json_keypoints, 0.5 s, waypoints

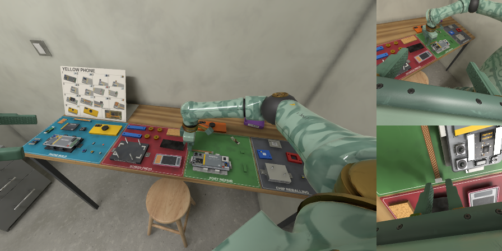R 507 -272 32, 0 0 -100, -78 63 0, 24. L 453 142 372, 1 -92 -39, -99 -5 9, 110. Base. Camera 126 -42 568, 64 -37 -67, -50 -87 0
{"right": {"points": [507.7, -271.9, 152.3, 524.2, -286.0, 32.3, 490.0, -258.3, 32.4]}, "left": {"points": [451.5, 252.2, 418.4, 388.4, 138.4, 377.3, 517.7, 145.1, 365.8]}, "base": [0.0, 0.0, 0.000]}

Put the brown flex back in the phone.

{"right": {"points": [510.0, -271.0, 131.9, 526.4, -285.1, 11.8, 492.2, -257.4, 12.0]}, "left": {"points": [451.6, 252.2, 418.3, 388.5, 138.4, 377.2, 517.8, 145.2, 365.7]}, "base": [-0.1, -0.1, 0.000]}
